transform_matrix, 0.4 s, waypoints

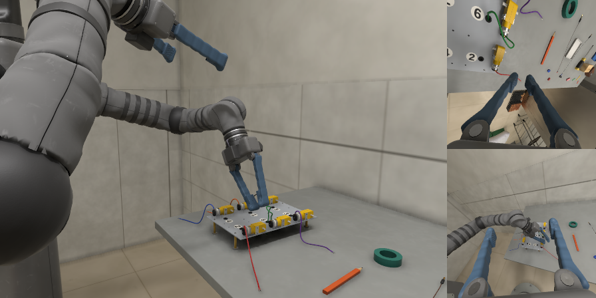R 424 -82 478, 56 75 -35, 75 -64 -17, 124. L 574 -3 139, 26 -44 -86, 57 -64 51, 18. Camera 441 -742 402, 6 98 -17, 100 -7 0
right matrix: 0.354 0.752 0.557 0.424 0.170 -0.637 0.752 -0.082 0.920 -0.172 -0.353 0.478; gripper: 0.124
left matrix: 0.777 0.573 0.261 0.574 0.623 -0.643 -0.445 -0.003 -0.087 0.508 -0.857 0.139; gripper: 0.018

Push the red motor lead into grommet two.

left matrix: 0.291 0.925 0.244 0.571 0.877 -0.156 -0.453 -0.014 -0.381 0.346 -0.857 0.139
